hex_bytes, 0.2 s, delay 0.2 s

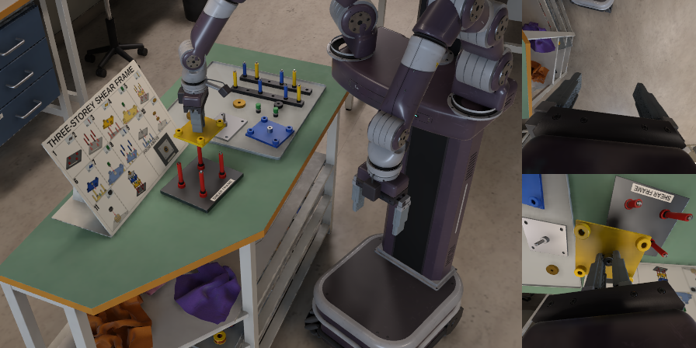R -195 1108 1517, 0 100 0, -15 0 -99, 16. L 227 996 1031, 0 100 0, 71 0 -70, 94. Base. Camera 2031, -1 65 76, 100 2 0

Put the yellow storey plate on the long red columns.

80A8418018007F480EFFF800800800800800800000800800800
